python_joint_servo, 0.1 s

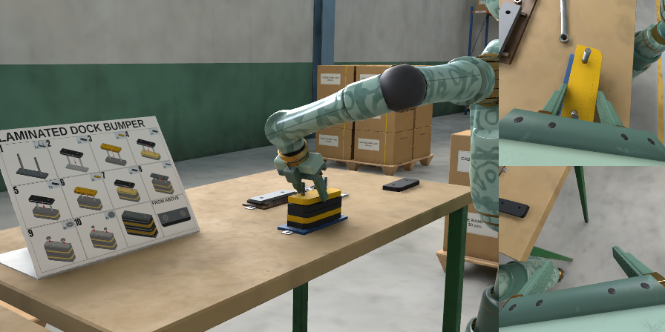R joints -28 70 44 107 -108 87 -64, 407 -482 147, 44 37 -82, 64 -77 0, 110. L joints 94 97 -106 93 -78 85 -124, 343 484 81, 8 -57 -82, -99 -13 -1, 54. Torso joints 325. Base. Camera -619 1566 403, 73 -66 -17, -67 -74 0
right.servo_j([-0.493, 1.217, 0.772, 1.864, -1.885, 1.522, -1.119])
right.gripper.move(0.110)
left.servo_j([1.640, 1.689, -1.850, 1.619, -1.363, 1.491, -2.159])
left.gripper.move(0.054)
torso.move(0.325)
base.move(0.000, 0.000, 0.000)

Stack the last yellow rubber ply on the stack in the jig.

left.servo_j([1.641, 1.693, -1.849, 1.627, -1.370, 1.483, -2.151])
left.gripper.move(0.048)
